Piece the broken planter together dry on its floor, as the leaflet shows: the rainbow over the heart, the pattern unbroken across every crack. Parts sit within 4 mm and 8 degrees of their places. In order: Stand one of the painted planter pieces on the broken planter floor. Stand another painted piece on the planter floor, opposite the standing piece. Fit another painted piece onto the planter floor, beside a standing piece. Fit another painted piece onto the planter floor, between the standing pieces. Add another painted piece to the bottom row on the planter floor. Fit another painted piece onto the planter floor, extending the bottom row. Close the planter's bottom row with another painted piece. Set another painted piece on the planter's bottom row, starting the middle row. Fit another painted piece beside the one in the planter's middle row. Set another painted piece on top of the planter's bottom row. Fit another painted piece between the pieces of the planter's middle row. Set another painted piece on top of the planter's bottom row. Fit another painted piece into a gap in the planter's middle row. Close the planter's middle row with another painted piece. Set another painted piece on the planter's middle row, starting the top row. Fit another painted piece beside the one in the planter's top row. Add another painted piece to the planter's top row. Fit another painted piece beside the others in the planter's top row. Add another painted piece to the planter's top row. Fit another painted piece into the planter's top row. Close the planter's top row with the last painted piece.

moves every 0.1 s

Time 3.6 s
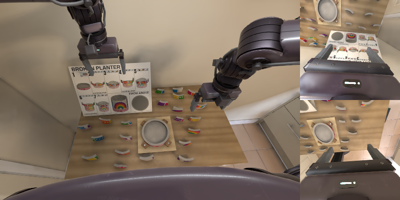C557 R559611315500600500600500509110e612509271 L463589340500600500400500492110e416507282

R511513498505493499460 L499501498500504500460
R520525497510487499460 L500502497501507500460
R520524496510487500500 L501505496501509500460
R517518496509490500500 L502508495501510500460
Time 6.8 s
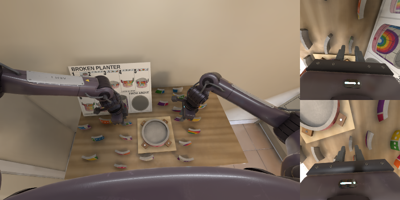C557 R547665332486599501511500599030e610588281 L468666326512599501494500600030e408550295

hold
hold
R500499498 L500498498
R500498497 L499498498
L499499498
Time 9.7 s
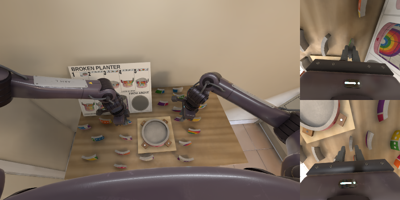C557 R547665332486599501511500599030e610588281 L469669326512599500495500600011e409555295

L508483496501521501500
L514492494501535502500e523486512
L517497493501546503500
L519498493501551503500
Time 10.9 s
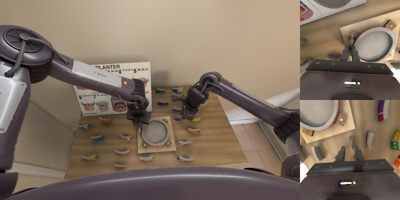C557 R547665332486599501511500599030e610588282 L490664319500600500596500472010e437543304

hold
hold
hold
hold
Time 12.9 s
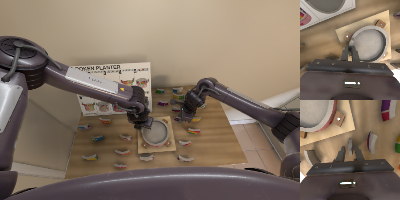C557 R547673333486599502511500599030e609589282 L494663318505599516595500468010e432548304

R498505499
L499502499
R499499498
hold
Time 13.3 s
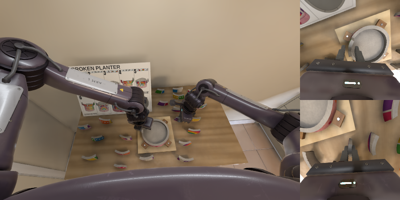C557 R546674332486599502511500599010e609589282 L494664317506599516595499469030e431549304

hold
hold
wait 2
R499499500
R498499500
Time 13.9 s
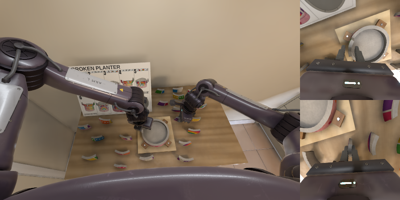C557 R546674332486599502511500599010e609589282 L494664318506599516595499469030e431549304

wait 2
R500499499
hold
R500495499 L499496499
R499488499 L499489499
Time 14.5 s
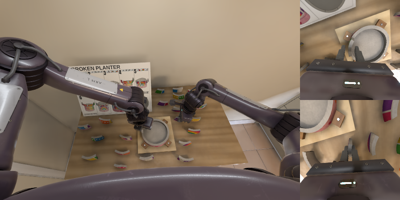C557 R546674333486599502511500599010e609589282 L494663317506599516595499469030e431549304

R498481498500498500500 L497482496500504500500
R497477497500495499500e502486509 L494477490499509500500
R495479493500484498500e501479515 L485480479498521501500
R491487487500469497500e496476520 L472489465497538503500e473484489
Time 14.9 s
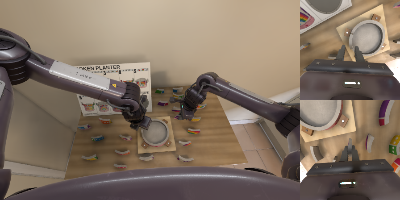C557 R545665331487599501498499600010e610583285 L490655313507599513588500453030e425541302

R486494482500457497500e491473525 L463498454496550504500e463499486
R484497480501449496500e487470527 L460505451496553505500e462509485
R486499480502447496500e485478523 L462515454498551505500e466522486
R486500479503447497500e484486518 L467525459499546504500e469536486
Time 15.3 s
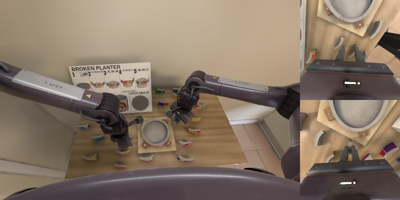C557 R539664324495600495431500573010e606572296 L475657293506600503530501405030e410545295

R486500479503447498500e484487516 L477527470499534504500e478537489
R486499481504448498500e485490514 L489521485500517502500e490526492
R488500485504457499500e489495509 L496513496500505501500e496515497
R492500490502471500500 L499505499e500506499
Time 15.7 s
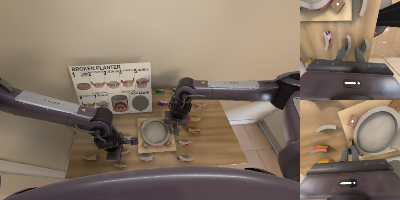C557 R534664316500600499400500506010e600568301 L468666285503600500499501400030e404557292

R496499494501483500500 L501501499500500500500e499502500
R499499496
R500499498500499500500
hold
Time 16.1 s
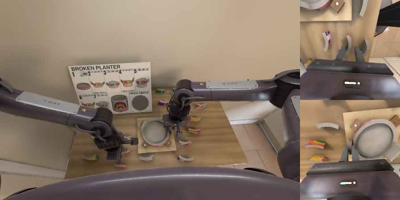C557 R532664314500600500400500491010e599567302 L468666285503600500498500400030e404557292

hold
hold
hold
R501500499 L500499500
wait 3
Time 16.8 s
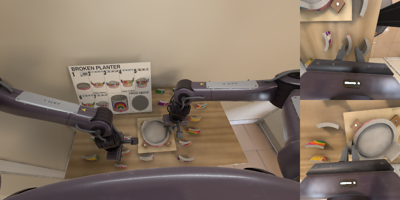C557 R532664314500600500400500491010e599567302 L468666285503600500498500400030e404557292

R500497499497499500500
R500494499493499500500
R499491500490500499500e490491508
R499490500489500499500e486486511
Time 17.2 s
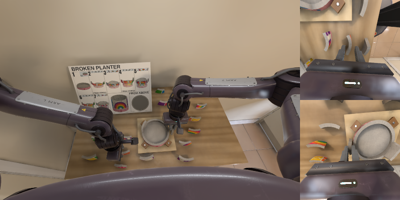C557 R532662314501600491400500490010e597565303 L468666285503600500499500400030e404557292

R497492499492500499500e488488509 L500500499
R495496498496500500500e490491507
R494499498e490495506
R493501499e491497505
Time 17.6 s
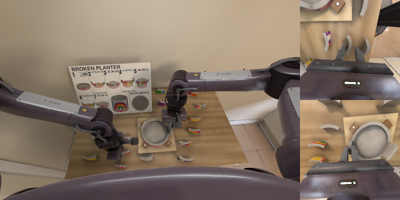C557 R531660314501598483401500490010e593561306 L469667285503600500499500400030e404557292

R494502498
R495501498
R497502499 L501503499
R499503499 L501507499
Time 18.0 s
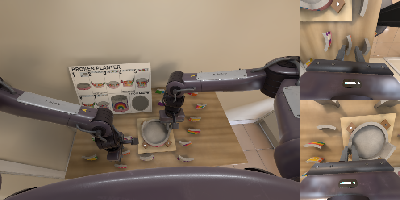C557 R529661314501598483401500490010e591562307 L469667285504600500499500400030e404558292

R500503499 L501511499
R500502499500500500520 L501513499499500500470e500514498
L501512499
L500509499
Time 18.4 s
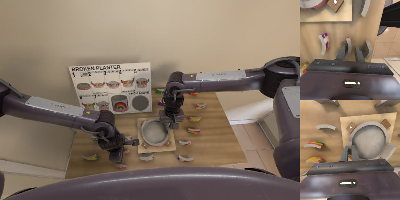C557 R528662315501599483401500490010e591562308 L469672285503600499499499400030e404562292

L500505500
hold
hold
hold
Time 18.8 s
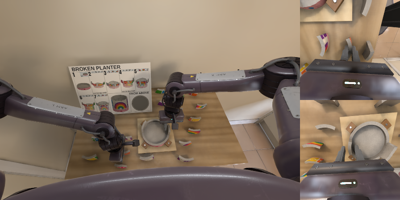C557 R528662314501599483401500490030e591562308 L469674285503600499498500400010e405563292

hold
R500493499 L500482499
R501485499500499500500 L501463501501498500500
R506479500501496500500e504483500 L504447506501493500500
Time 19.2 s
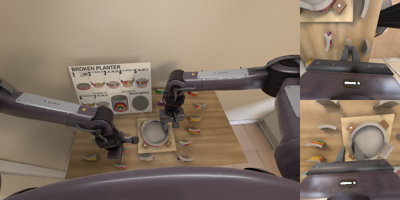C557 R529658314502598483401500489030e592561307 L469663286504600500501500400010e403558291

R515477504502490500500e508479498 L507442514500486501500
R535483511503476501500e520481491 L513458529499473501500
R554493518504462501500e530483483 L519480543499462501500
R563498522505456502500e535485476 L524493551499455501500
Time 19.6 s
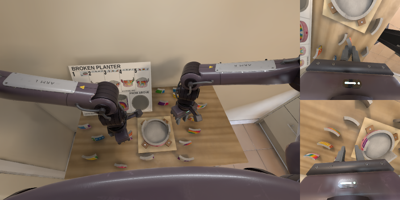C557 R546652321506599490415500448030e601551303 L476647301503600501545500411010e406549293

R564499523504455503500e537488471 L525497554500451501500
R561502521504455504500e534490469 L525499553500451501500
R558505519503456505500e531495468 L524499552501452500500
R552508518503460504500e524505472 L528499549501452500500e541506515
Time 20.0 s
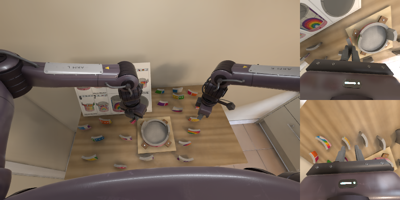C557 R573654330503600499465500406030e616548289 L486648325501600501594500466010e419553300

R544514515502466503500e517513479 L537499546500449500500e555496516
R530515509501476502500e508512490 L548499534500446500500e562494514
R514510504500489501500e501504498 L557499518500445500500e566497507
R502505500e498502503 L556500498500449500500e558503500
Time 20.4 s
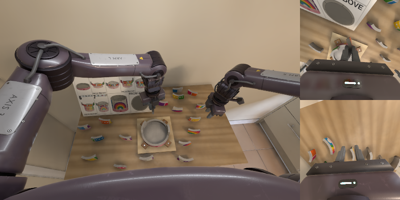C557 R583660334500600500493500400030e620551282 L509648337500600500589501545010e444551305

L548500482501455500500e544506498
L534509477501465499500e531509498
L520524483500477499500e522516496
L509533491500488500500
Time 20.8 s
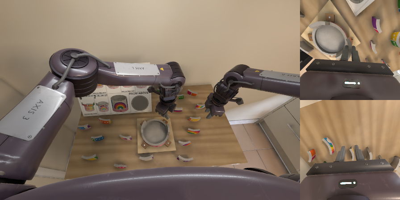C557 R583660334500600500493500400030e620552283 L522656330500600500560500580010e459555305

L503531497500496500500
L500520499
L499508498e501510498
hold
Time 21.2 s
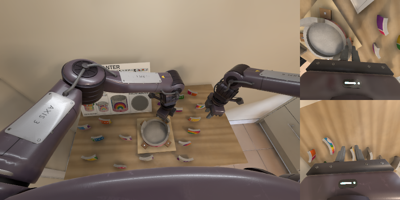C557 R583660334500600500493500400030e620552282 L523663330500600500558500581010e461562303

hold
hold
hold
L498499498
R499499499 L497499496
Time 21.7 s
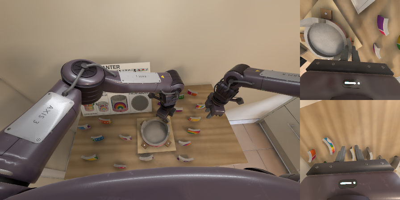C557 R583660334500600500493500400030e620552282 L523663329500600500558500581010e461562303

L496499495
L494500493500499500500
L494501493
L495502493
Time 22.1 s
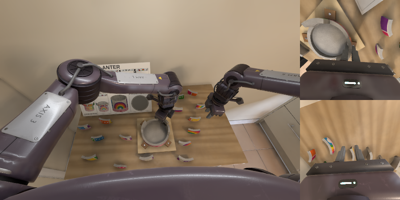C557 R583660334500600500493500400030e620552283 L521663327500600500558500582010e458562304

hold
L498501498
L498502498
L499502498501500500520
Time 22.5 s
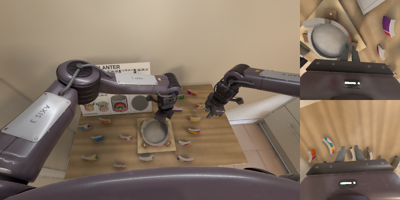C557 R583660334500600500493500400030e620552283 L520664326500600500558500582010e458563304

hold
hold
hold
hold
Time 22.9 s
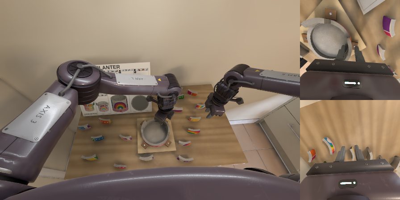C557 R583660334500600500493500400030e620552283 L521665326500600500558500582030e458563304

hold
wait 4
L498499499
hold
L498499499
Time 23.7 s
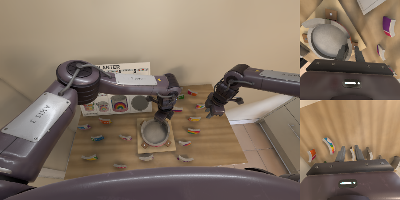C557 R583660334500600500493500400030e620552283 L520665326500600500558500582030e457563304

hold
hold
hold
R489501498501499501500 L498488498
R477503497 L495476498500499499500
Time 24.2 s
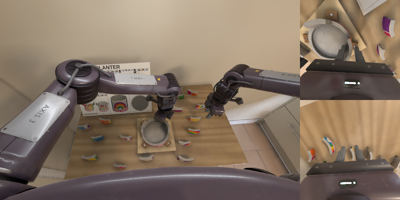C557 R581660334499600500493500400030e620552283 L520663326500600500558500582030e456562304

R467507496500500501500 L485468498500497499500
R464511496500500501500 L472465498500494500500e475471505
R474511497e490504513 L456475497500490500500e462473501
R488508498 L443488495499487500500
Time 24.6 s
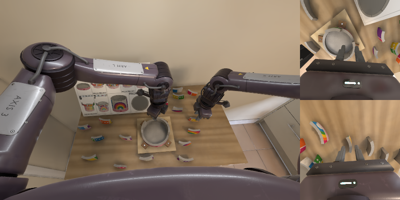C557 R569665333498600501493501400030e615554289 L508650326500600501550499587030e443551305

R496504498 L434496494499486500500
L429499494500485501500
L427500494500484501500e440497479
L428500494500483500500e442495473
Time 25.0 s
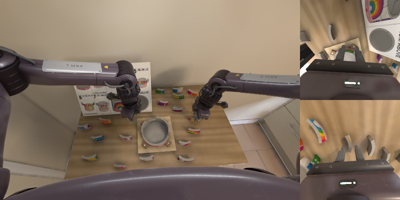C557 R568666333498600501493500400030e615554290 L478649324500600501528499596030e415550299

L428500494499484500500e445495468
L428500494499484501500
L428500494500484501500
R500499499 L428500494500484500500
